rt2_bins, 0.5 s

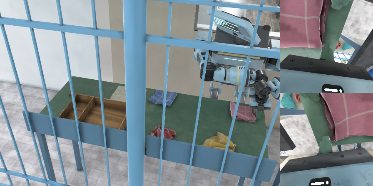R 396 165 32, 4 12 -99, 2 -99 -12, 0. L 505 169 34, -6 11 -99, -2 99 11, 0. Base. Camera 2028 -111 1170, -78 -24 -58, -29 96 0

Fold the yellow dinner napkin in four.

0 128 128 133 128 128 128 254 128 128 133 128 127 129 255 128 128 128
